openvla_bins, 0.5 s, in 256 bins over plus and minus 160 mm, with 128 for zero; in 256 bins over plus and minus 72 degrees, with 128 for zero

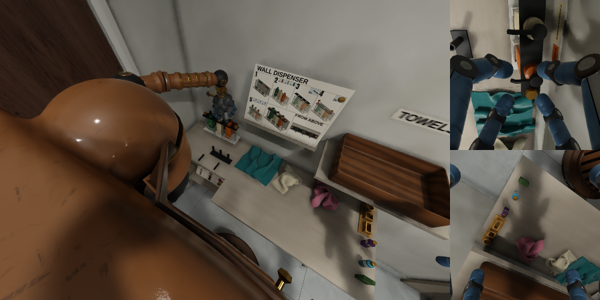R 641 347 336, 0 60 80, -70 -57 42, 195, tips 0 -110 179, 109 0 179, 0 109 179, -109 0 179. L 0 -229 1014, 9 48 87, -21 -85 49, 50, tips 0 35 179, 34 0 178, 0 -35 178, -34 0 179. Base. Head 45 53. Camera 946, 0 -60 -80

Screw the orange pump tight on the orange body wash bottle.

128 128 128 128 128 128 255 128 128 128 128 128 128 128 128 128 128 128 128 60 124 80 122 113 105 65 128 128 128 128 128 128 128 128 128 128 128 128 128 128 128 128 128
